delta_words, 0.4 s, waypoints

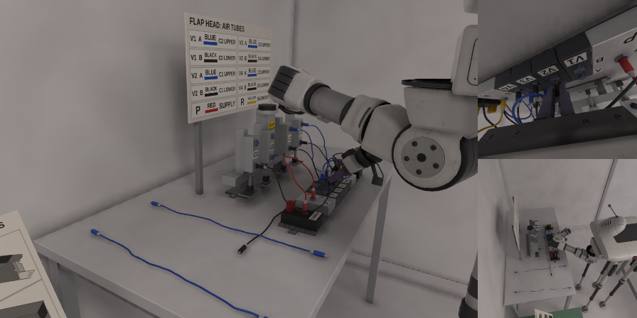R 315 372 1034, -50 71 50, -72 -2 -69, 10. Base. Camera 1300, 0 28 96, 100 -1 0

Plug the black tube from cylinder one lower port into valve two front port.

R down 8 close 10 B500500500
